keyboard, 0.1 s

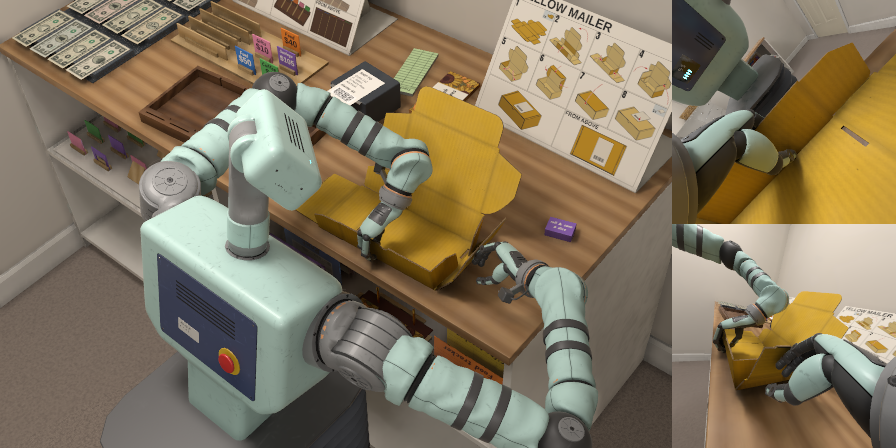R 159 1339 1135, -59 76 27, -3 -35 94, 22, tips 13 22 105, 18 58 105, 3 56 105. L -39 1415 1262, -5 100 -5, 67 7 74, 0, tips 14 -37 102, 18 -46 104, 3 -46 104. Base. Camera 2230, -6 72 69, 100 8 0

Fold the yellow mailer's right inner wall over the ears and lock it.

R> a2 r2 w2 i2 q3 l2 z5
